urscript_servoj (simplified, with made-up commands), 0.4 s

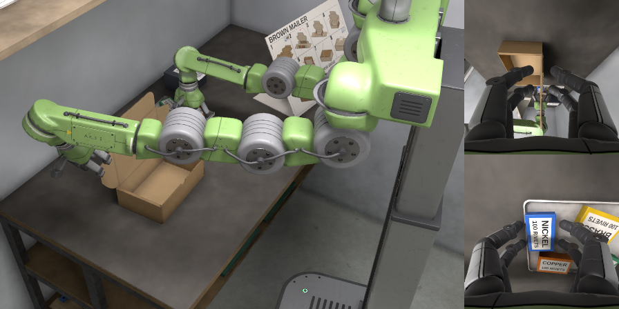R joints 5 20 53 21 38 -115 40, 617 -243 27, 0 0 -100, 99 -12 0, 57, tips 19 -37 147, 18 37 147, -18 37 146, -18 -37 147. L joints 12 74 6 19 80 -138 -142, 691 216 217, -8 -46 -88, 99 -16 0, 26, tips 19 21 146, 18 -21 147, -18 -21 147, -18 21 147. Torso joints 683. Base. Camera 11 1127 1202, 24 -71 -66, -95 -32 0
right: servoj([0.0852, 0.3506, 0.9202, 0.3695, 0.6697, -2.0121, 0.7048])
right: rq_move(139)
right: set_thumb([0.019, -0.037, 0.147])
right: set_index([0.018, 0.037, 0.147])
right: set_middle([-0.018, 0.037, 0.146])
right: set_ring([-0.018, -0.037, 0.147])
left: servoj([0.2114, 1.2911, 0.1089, 0.3310, 1.3937, -2.4112, -2.4843])
left: rq_move(203)
left: set_thumb([0.019, 0.021, 0.146])
left: set_index([0.018, -0.021, 0.147])
left: set_middle([-0.018, -0.021, 0.147])
left: set_ring([-0.018, 0.021, 0.147])
set_torso([0.683])
set_base([0.000, 0.000, 0.0000])

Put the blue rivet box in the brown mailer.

right: servoj([0.0862, 0.3457, 0.9137, 0.3747, 0.6622, -1.9985, 0.6964])
right: rq_move(141)
right: set_thumb([0.019, -0.035, 0.147])
right: set_index([0.018, 0.035, 0.147])
right: set_middle([-0.018, 0.035, 0.146])
right: set_ring([-0.018, -0.035, 0.147])
left: servoj([0.2115, 1.2918, 0.1078, 0.3307, 1.3935, -2.4109, -2.4847])
left: rq_move(202)
left: set_thumb([0.019, 0.022, 0.147])
